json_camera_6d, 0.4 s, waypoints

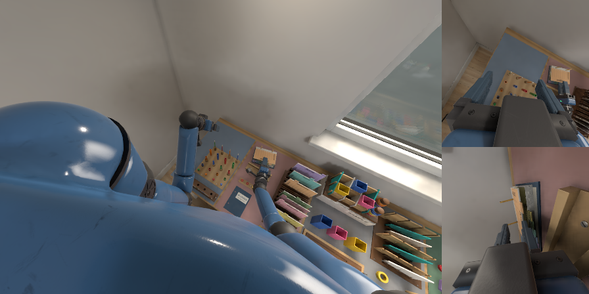R 288 93 972, 33 -64 69, -9 71 70, 28. L -65 -106 779, 24 -1 97, 95 22 -24, 94. Base. Camera 1695, 0 -52 -86
{"right": {"position": [0.288, 0.093, 0.972], "rotation": [0.941, 0.290, -0.175, -0.089, 0.711, 0.698], "gripper": 0.028}, "left": {"position": [-0.065, -0.106, 0.779], "rotation": [0.210, -0.976, -0.065, 0.947, 0.219, -0.235], "gripper": 0.094}, "base": [0.000, 0.000, 0.000]}

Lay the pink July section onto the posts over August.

{"right": {"position": [0.275, 0.112, 0.927], "rotation": [0.968, 0.032, -0.248, 0.137, 0.763, 0.632], "gripper": 0.014}, "left": {"position": [-0.065, -0.106, 0.778], "rotation": [0.210, -0.976, -0.065, 0.947, 0.219, -0.235], "gripper": 0.094}, "base": [0.000, 0.000, 0.000]}
